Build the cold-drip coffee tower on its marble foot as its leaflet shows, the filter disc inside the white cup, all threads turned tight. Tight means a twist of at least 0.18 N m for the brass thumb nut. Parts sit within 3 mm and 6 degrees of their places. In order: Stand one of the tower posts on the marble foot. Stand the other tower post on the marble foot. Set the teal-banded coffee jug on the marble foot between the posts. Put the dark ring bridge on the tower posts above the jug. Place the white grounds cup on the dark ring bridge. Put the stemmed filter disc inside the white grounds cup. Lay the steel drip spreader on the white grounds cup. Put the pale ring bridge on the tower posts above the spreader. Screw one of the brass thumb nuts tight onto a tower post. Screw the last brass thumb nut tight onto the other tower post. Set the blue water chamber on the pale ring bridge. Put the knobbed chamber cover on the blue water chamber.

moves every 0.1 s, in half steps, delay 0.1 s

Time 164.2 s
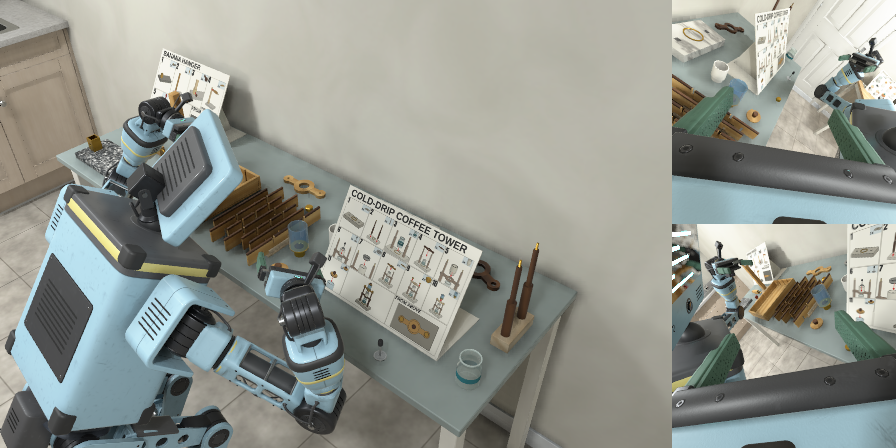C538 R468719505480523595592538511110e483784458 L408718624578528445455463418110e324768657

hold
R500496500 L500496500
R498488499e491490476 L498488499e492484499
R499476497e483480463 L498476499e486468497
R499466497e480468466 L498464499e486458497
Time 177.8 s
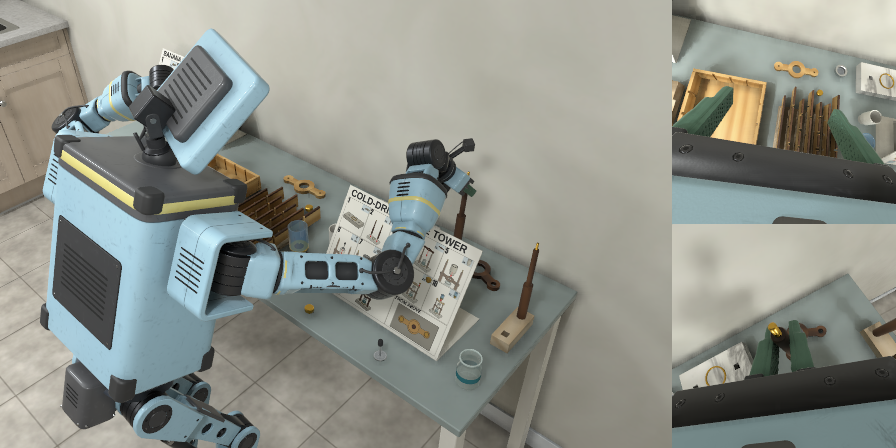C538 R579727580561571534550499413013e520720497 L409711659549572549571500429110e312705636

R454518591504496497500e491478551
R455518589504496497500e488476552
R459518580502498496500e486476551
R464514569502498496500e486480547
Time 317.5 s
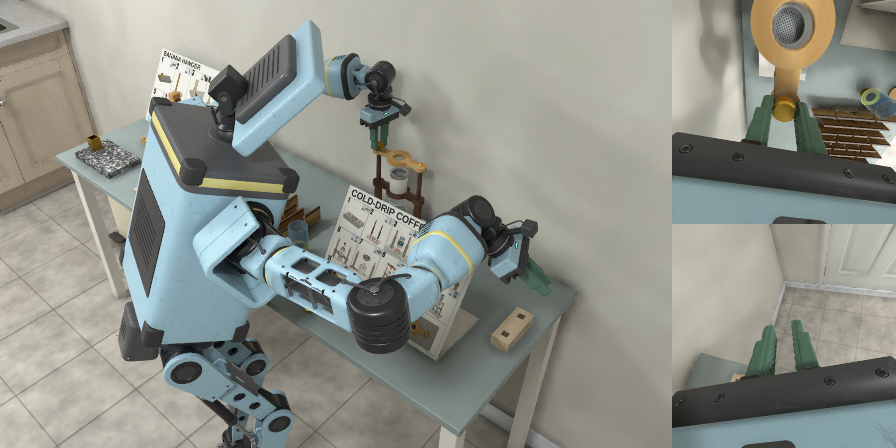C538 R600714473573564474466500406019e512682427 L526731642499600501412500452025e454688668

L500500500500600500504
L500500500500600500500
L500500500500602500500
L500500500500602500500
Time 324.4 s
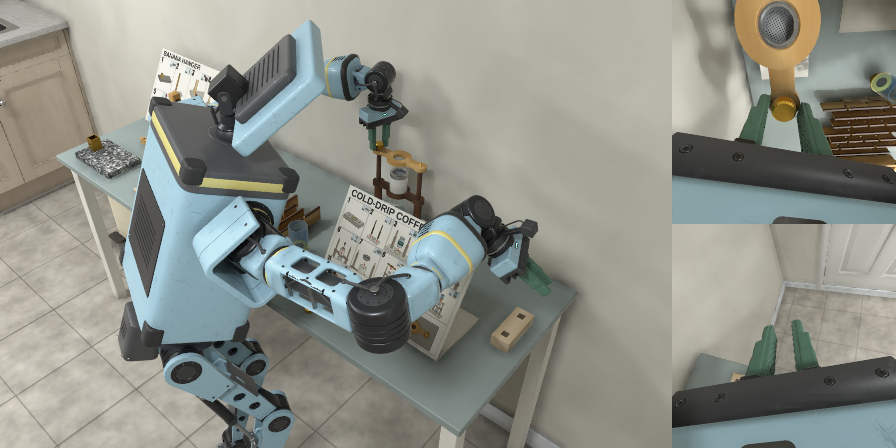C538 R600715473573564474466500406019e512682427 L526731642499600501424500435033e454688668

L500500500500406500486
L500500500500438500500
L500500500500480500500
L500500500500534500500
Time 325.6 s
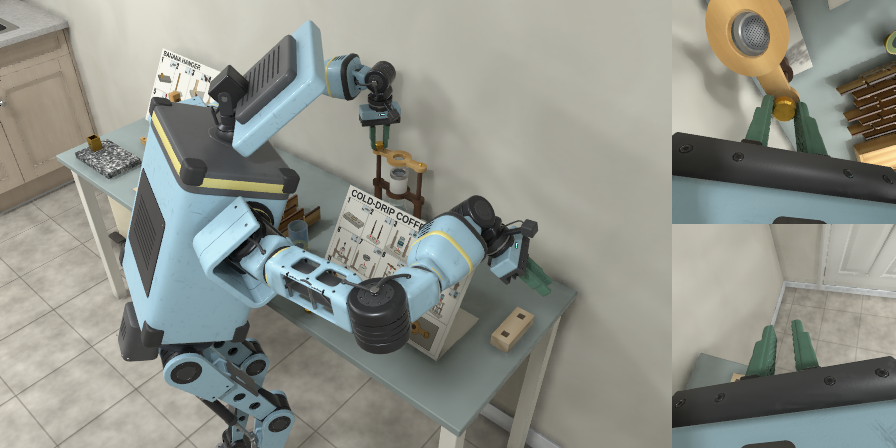C538 R600715473573564474466500406019e512682427 L526731642500600501400499504025e454689668

L500500500500598500500
L500500500500598502500
L500500500500600500500
L500500500500600500500
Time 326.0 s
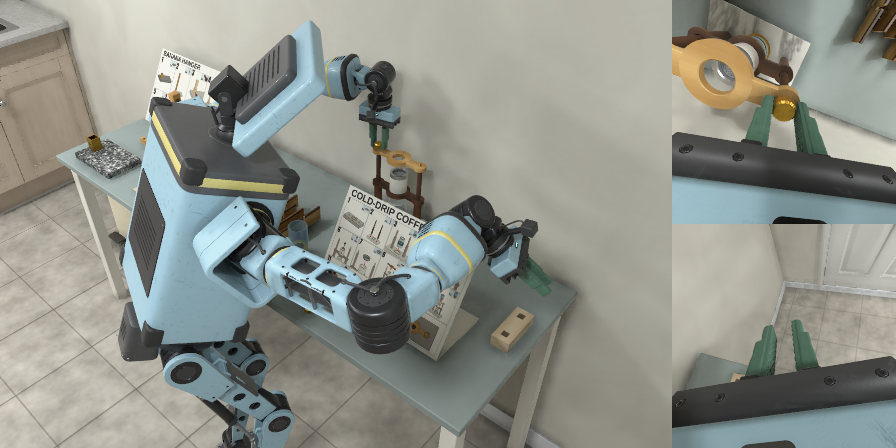C538 R600714473573564474466500406019e512682427 L526731642499600501429499570026e454689668

L500500500500592500500
L500500500500560500500e498494500
L500500500500524500490
hold
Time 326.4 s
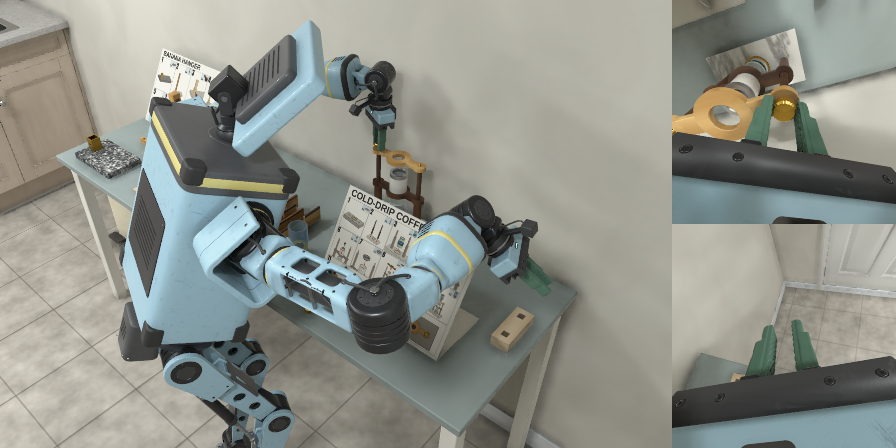C538 R600714473573564474466500406019e512682427 L526731642500600501474499597025e454689668

hold
hold
hold
L498500500500502500511
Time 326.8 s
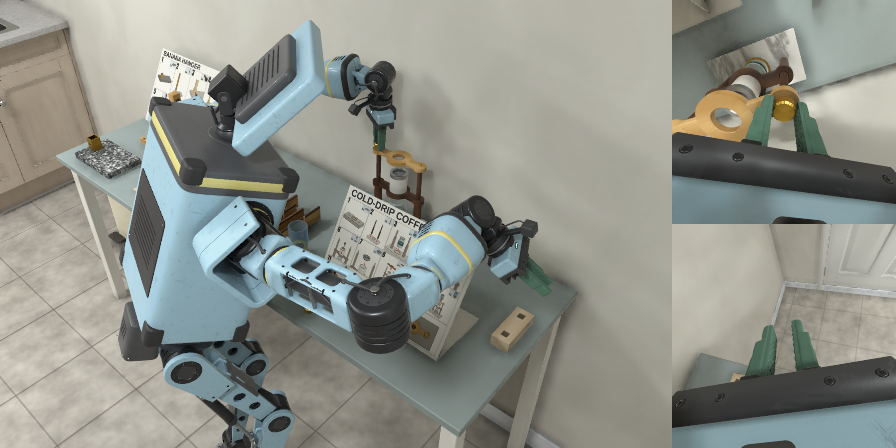C538 R600715473573564474466500406019e512682427 L526731642499600501475499597025e454689668

hold
L500500500
hold
L500500500500478500500
L500500500500438500500
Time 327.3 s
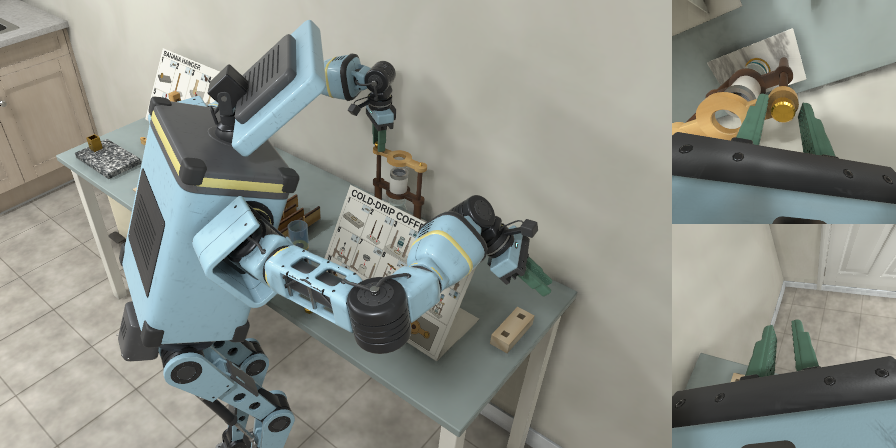C538 R600714473573564474466500406019e512682427 L526731642499600501473499596036e454689668

L500500500500410500500
L500500500500402502500
L500500500500402502500
L500500500500402500500
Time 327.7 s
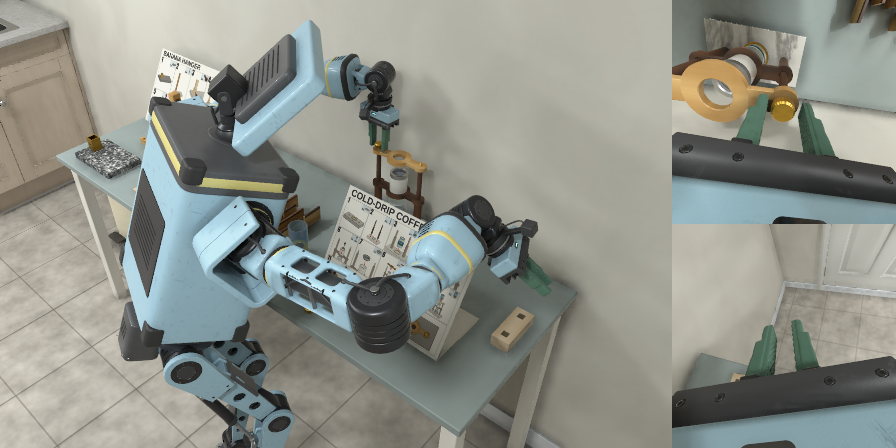C538 R600714473573564474466500406019e512682427 L526731642499600501420499560036e454689667

L500500500500402500500
L500500500500402500500
L500500500500424500500
L500498500500464500500
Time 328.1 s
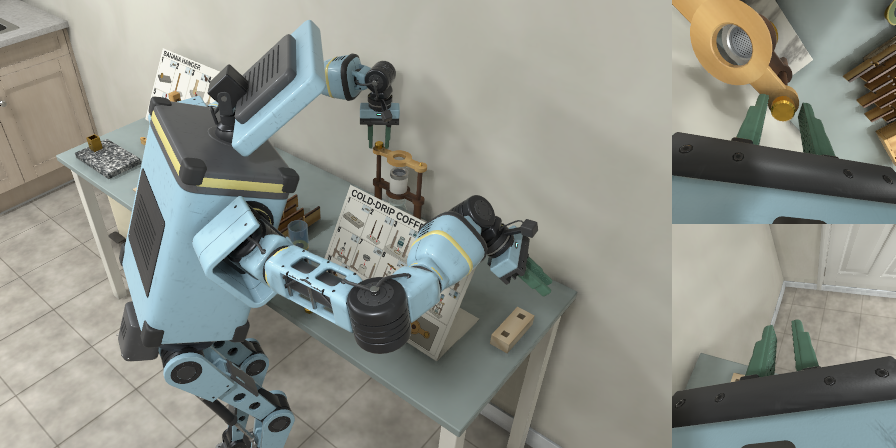C538 R600714473573564474466500406019e512682427 L526731642499600500400499492036e454689668

hold
L500498500
hold
hold
L500476500
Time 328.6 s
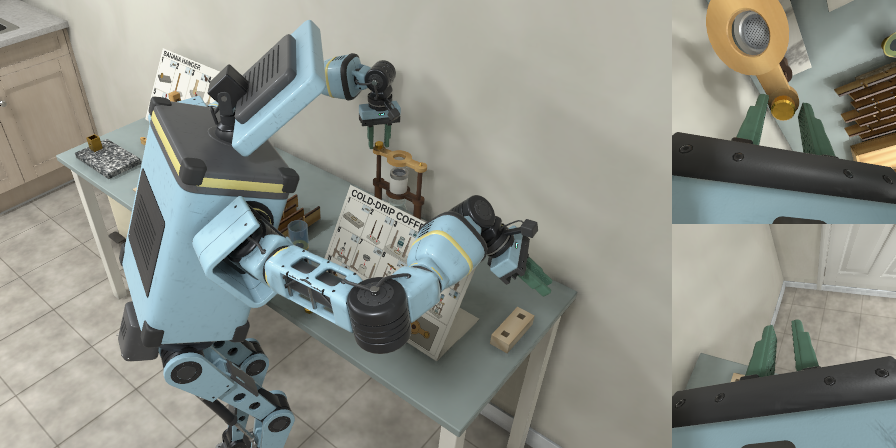C538 R600714473573564474466500406019e512682427 L526731642499600500401499483036e454689668

L500450498e502468494
L495434484496496498500
L488432465492492498500
L479458439482488497500
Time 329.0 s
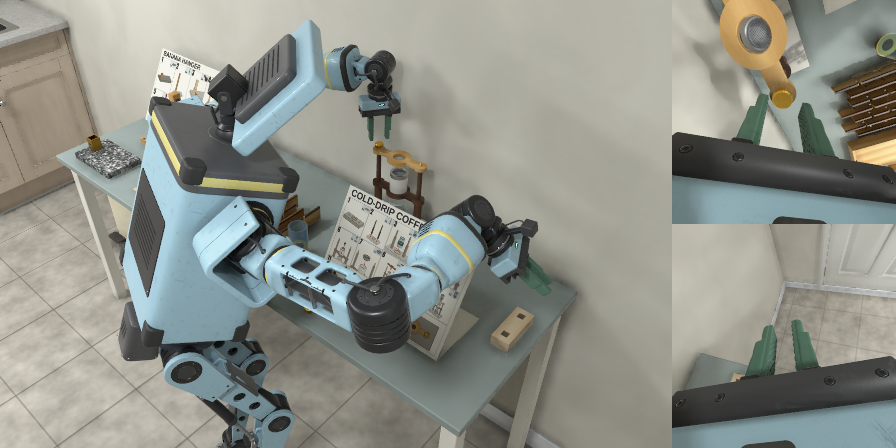C538 R600714473573564474466500406019e512682427 L525720640500600498402500481036e454683667

L471486412476484495500
L465508402474480493500
L461512402476480493516
L457520406480480495500
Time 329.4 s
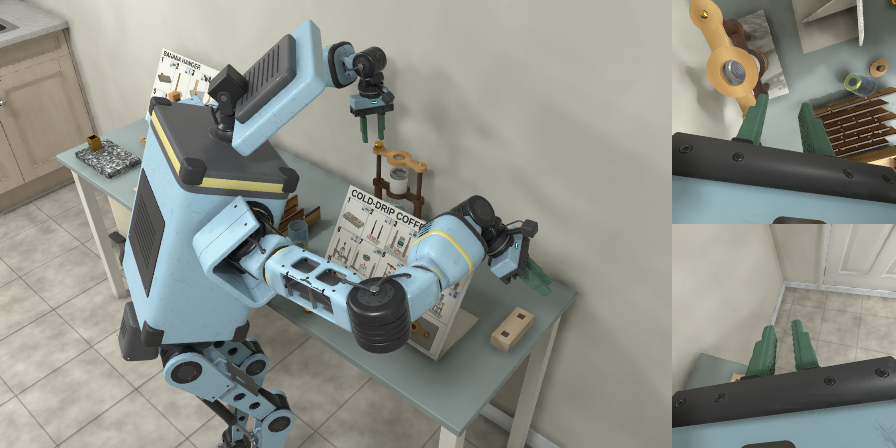C538 R600715473573564474466500406019e512682427 L519717622506598483405501469036e451686670

L455524409484482495500
L451528413488482495500
L446530417492482498500e498506502
L444534421496482500500
